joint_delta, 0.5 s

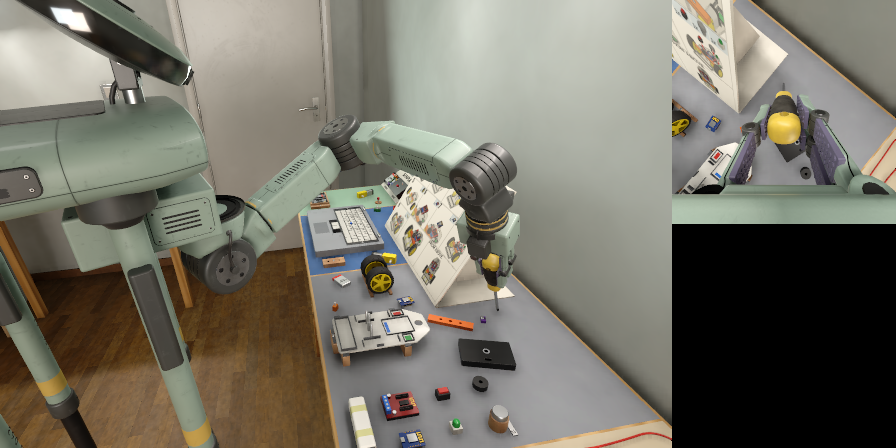R joints -14 116 82 105 88 100 -109, 662 -285 151, 43 14 -89, 31 -95 0, 31. Torso joints 616. Base. Camera 125 -665 555, 43 79 -44, 86 -50 -5

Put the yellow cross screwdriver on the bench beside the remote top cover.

R594495557424470537356490 B500500500
